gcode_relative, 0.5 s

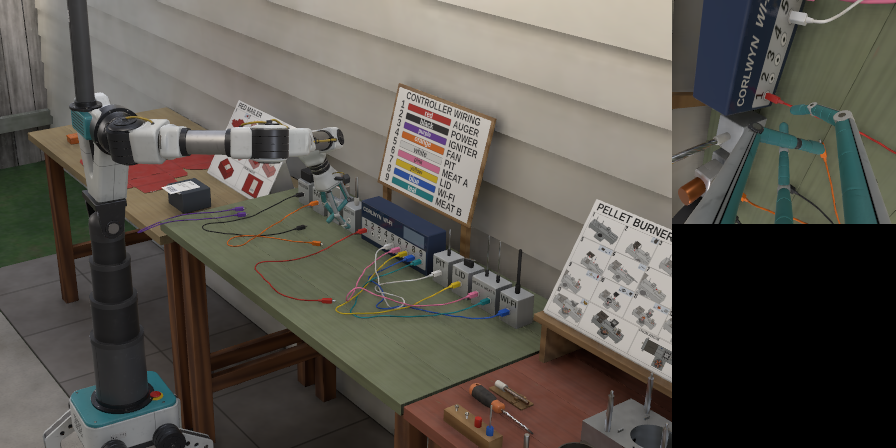R 683 -241 79, 42 -5 -91, -90 12 -42, 47, tips 0 53 154, 16 9 200, -16 9 200. Base. Camera -789 -2753 1330, 45 80 -40, 87 -50 0

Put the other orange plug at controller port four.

G91 G1 X-61.9 Y41.9 Z-1.7 A-0.2 B-0.1 C-19.0 S46.6
